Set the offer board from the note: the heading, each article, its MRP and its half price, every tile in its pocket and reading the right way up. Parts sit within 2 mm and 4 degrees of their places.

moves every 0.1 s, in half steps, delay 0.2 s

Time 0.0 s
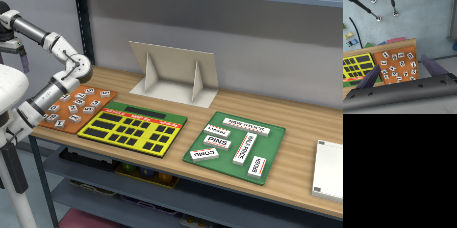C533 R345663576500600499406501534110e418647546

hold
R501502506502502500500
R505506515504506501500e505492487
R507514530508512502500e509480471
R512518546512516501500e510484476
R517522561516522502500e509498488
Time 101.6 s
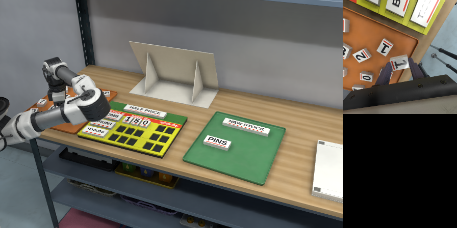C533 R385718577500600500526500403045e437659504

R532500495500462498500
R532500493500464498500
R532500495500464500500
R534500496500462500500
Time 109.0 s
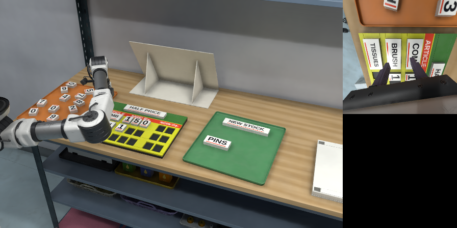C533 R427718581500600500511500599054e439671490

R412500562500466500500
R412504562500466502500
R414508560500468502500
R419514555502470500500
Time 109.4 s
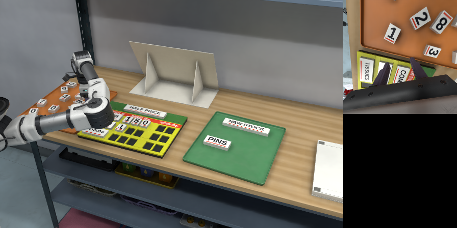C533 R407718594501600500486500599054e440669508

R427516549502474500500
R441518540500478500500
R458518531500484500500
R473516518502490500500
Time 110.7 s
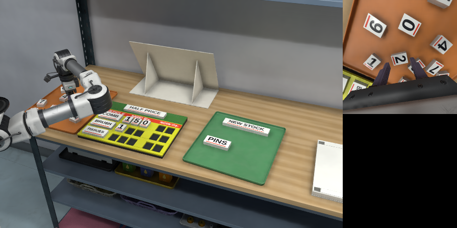C533 R385724609500600500459500591054e434671534

R500524500
R500520500
R500512500500498500500
R500506500
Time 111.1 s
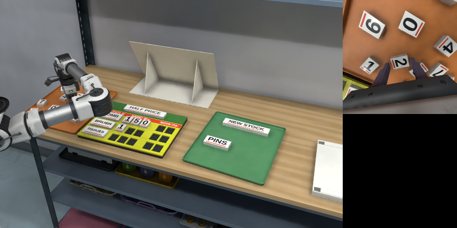C533 R385729609500600500459500591054e435674534

hold
hold
R500500500500500500481
hold
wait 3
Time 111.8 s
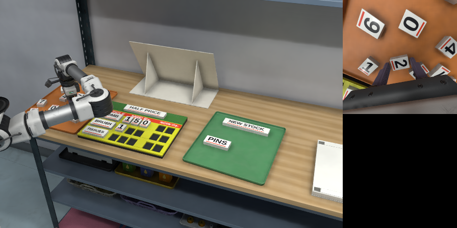C533 R385730609500600500458500591054e435675534

hold
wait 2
R500492500
R500484500
R500472500
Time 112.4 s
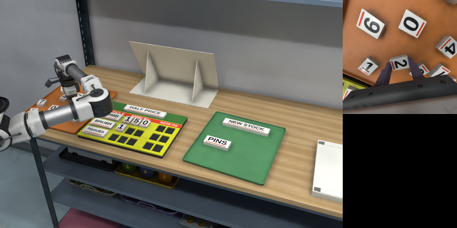C533 R385730609500600500458500591045e435675534

R500466498
R510466492500504500500
R524470485500508502500
R540476477500514500500
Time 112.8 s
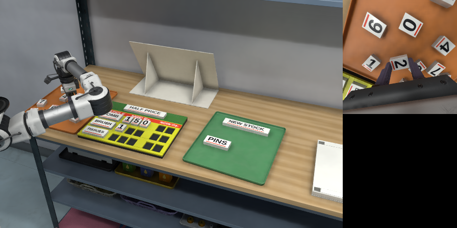C533 R385725609500600500458500591045e434672534

R555482466498518500500
R571488453498522500500
R583494445500528500500
R587498442500530500500
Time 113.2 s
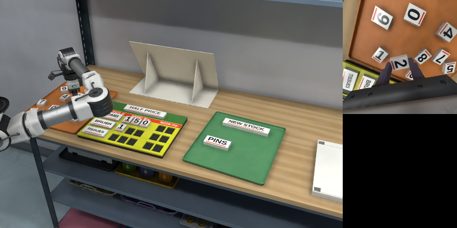C533 R393719604500600500467500594045e437670525

R589500443500528500500
R589502445500528500500
R587500444500528500500
R587500442498530500500
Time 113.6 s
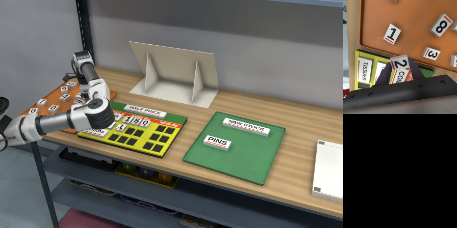C533 R412718592500600500488500599045e440670506

R589500443498530500500
R589500445500528498500
R587500444500528498500
R580502447500526500500
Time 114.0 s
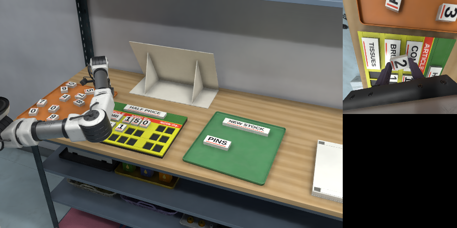C533 R431718579499600500510500599045e439671490

R573506451498524500500
R560510463498520500500
R543512473500514500500
R527510482500508500500e497512485
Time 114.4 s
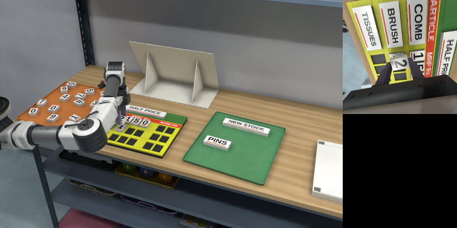C533 R449719568500600500529500596045e437672479

R517508490500506498500e499512494
R507508496
R502510500
hold
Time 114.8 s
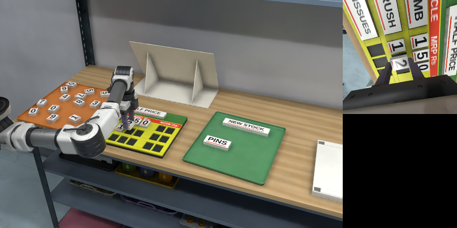C533 R456721563500600500537500593045e437674476

hold
hold
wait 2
R498508500
R498516500
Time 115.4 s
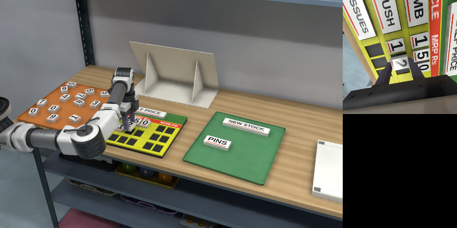C533 R456723563500600500537500593045e437675476

R500518500
R500514500
R500512500
R500510500
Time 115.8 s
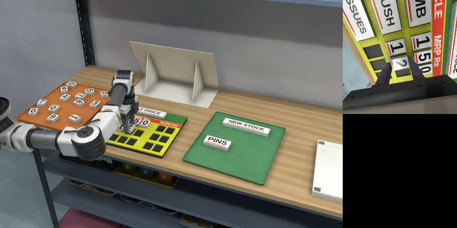C533 R456726563500600500537500593045e437676476

R500508500
R500506500
R500504500
hold
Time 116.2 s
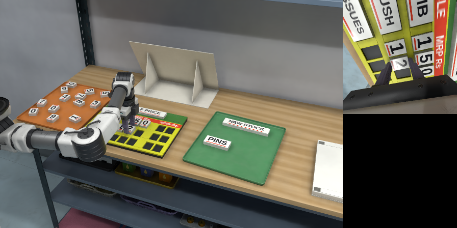C533 R456728563500600500537500593045e437677475

hold
R500500500500498500514
R500500500500500500509
hold
hold
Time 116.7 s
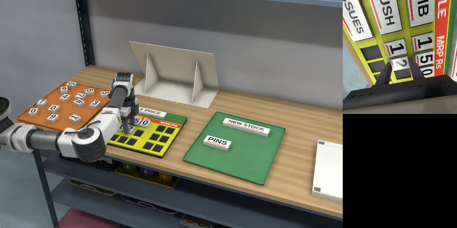C533 R456728563500600500537500593045e437678475

hold
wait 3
R500494500
R500486500
R500476500
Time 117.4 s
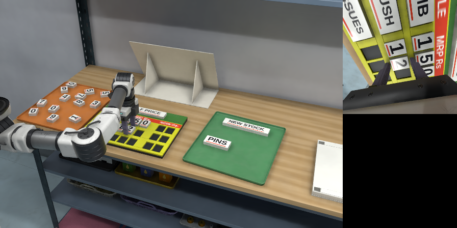C533 R456728563500600500537500593054e437678475

R498468500
R491468510500504500500
R482472523500508502500
R471478538500516502500
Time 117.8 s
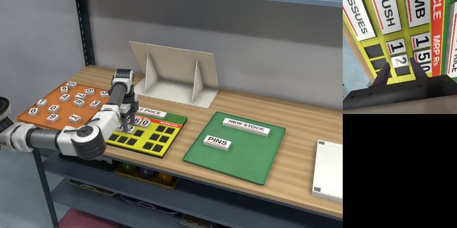C533 R456723563500600500537500593054e437675476

R457484554500522500500
R442492571500528500500
R434496581500534500500
R431498585500536500500
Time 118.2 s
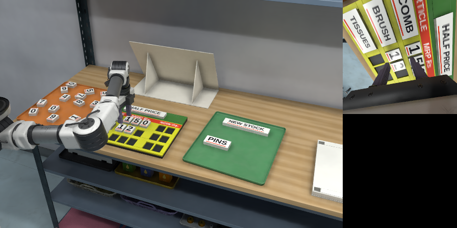C533 R449718571500600500548500588054e438671483

R429500584502536500500
R429500586502536500500
R431500587500536500500
R431500587500538500500
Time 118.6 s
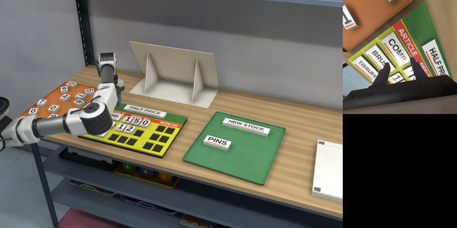C533 R435718589500600500569500572054e439668500

R431500585502538500500
R431498585502536500500
R431500585502536500500
R429500586502536500500
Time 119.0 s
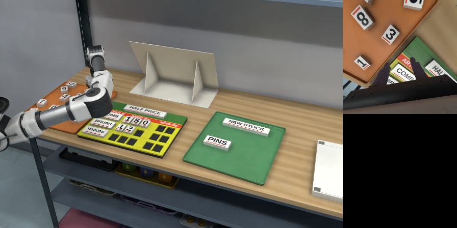C533 R419718608500600499587500550054e437665520

R431500585500536500500e462502592
R431500585500536500500
R431500585502536500500
R431500587502536500500
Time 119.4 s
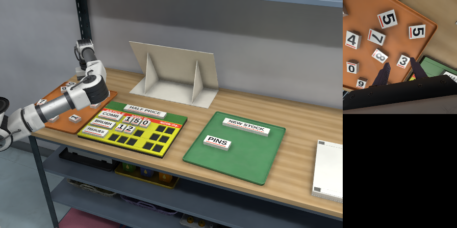C533 R404718627500600499597500524054e430663541

R431504585502536500500
R429510584502536500500
R431514585500536500500
R436516580500534500500
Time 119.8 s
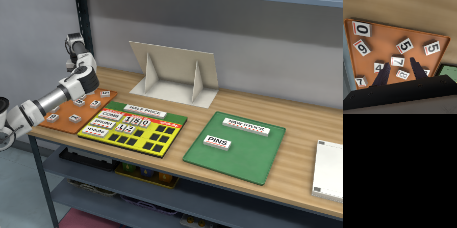C533 R389718645500600500600500497054e417664560

R442518571502530500500
R454516555502524500500
R468514542500518500500
R481512528500510498500
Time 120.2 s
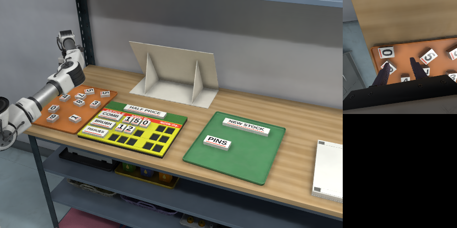C533 R375721663500600499596500472054e399667576

R488508516502506499500
R494504507
hold
hold
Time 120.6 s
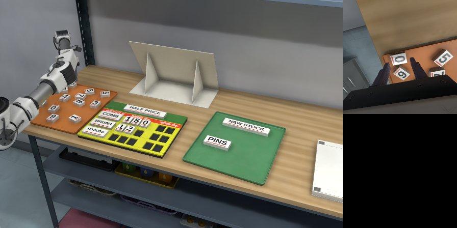C533 R369724669500600500593500462054e390669582

hold
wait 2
R502508500
R502518500
R500524500
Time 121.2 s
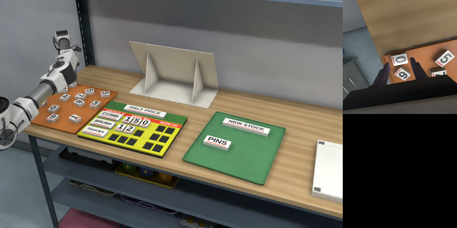C533 R369724670500600500593500462054e390669582

R500522500
R500518500
R500512500
R500506500
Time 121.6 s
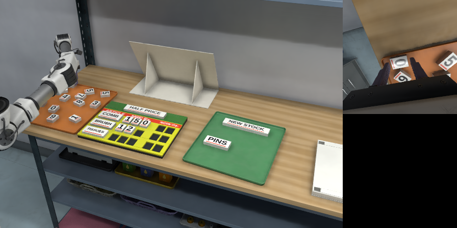C533 R370729670500600500593500462054e391671582

hold
R498502500500500500481
hold
R500500500
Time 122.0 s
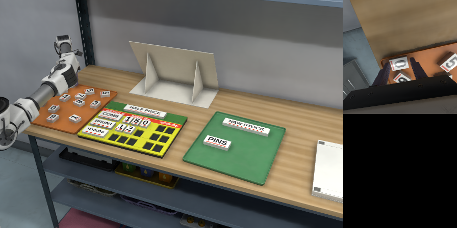C533 R370730670500600500593500462054e391672582

hold
hold
hold
hold
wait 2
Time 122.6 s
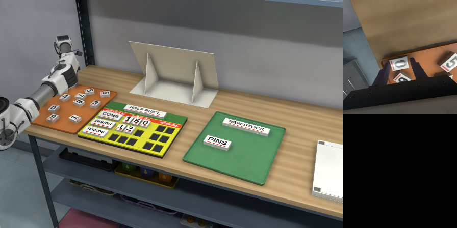C533 R369730670500600500593500462051e391672582

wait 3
R500492500
R500484500
R500472500
R500466498
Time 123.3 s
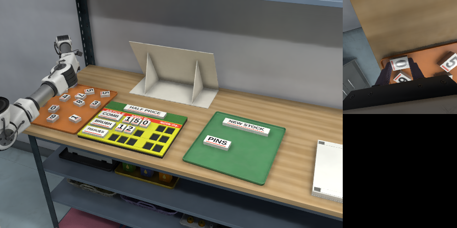C533 R369730670500600500593500462045e391672582

R508464492500496500500
R519470480500490500500
R533476463500484502500
R545482449500480500500
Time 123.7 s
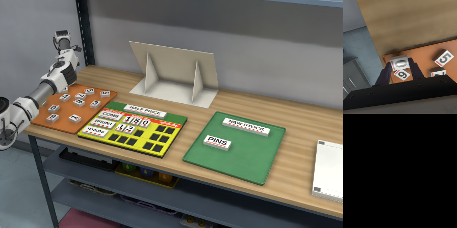C533 R370723669500600500593500463045e391669581

R558488435498474500500
R567494423498468500500
R572498418500468500500
R572500418500468500500
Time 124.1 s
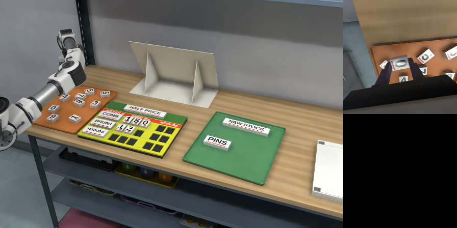C533 R379719658500600500598500478045e405665572

R572500418498466500500
R570500418498466500500
R572500418498466500500
R572500420498466501500
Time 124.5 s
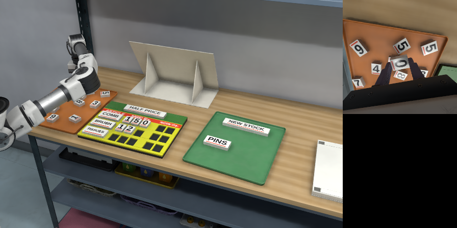C533 R395718640500600501600500503045e422663554

R572500420498466501500
R572502418500468500500
R572500418500468500500
R570500418498466500500
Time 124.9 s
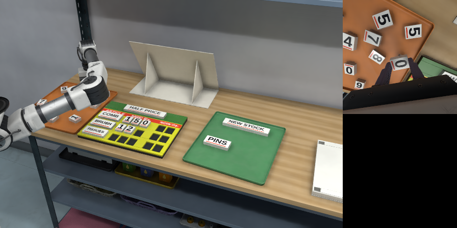C533 R410718623500600500596500529045e432664535

R570500418498466500500
R570500418500468500500
R572500418500468500500
R572500420498466500500
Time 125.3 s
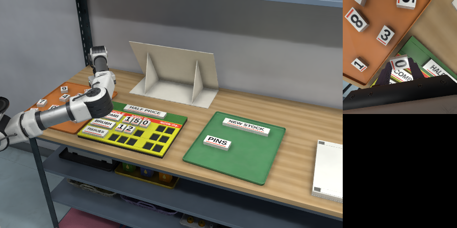C533 R426718604500600500585500552045e438665515

R570500420498466500500
R570502418500468498500
R572500418500468498500e495518425
R570500420498466500500
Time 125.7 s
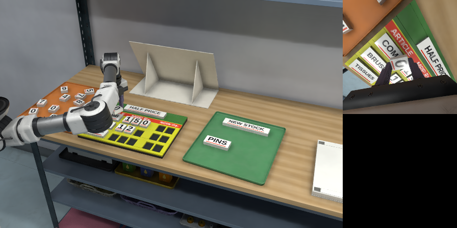C533 R442718587499600500570500572045e439668497

R567504425498468500500
R561506432498472500500
R548508445500478500500
R534512461500484500500
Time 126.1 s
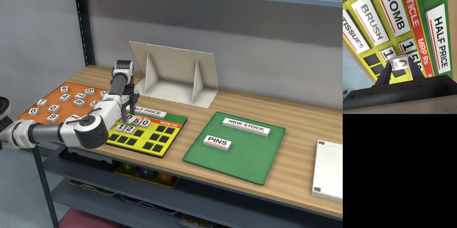C533 R457719569500600500550500587045e438671482

R522512474498490500500
R514508485498494500500
R506508493
R500510498
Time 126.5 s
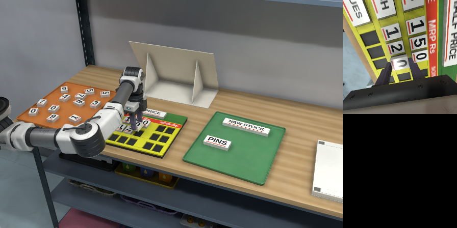C533 R465721560499600500538500592045e436673475

hold
R500502502
hold
hold
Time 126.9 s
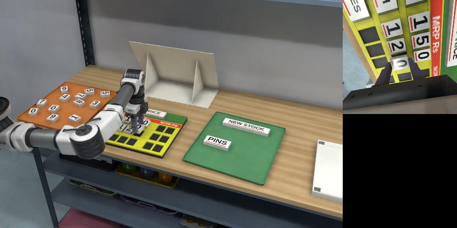C533 R466723559500600499537501593045e436674475

hold
R500508500
R501516502500498498500
R501516502
R500512500
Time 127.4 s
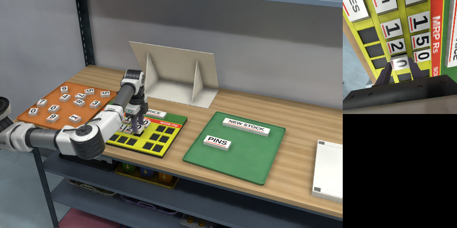C533 R466724559500600499537501593045e436674475

R500512500
R500510500
R500508500
R500508500
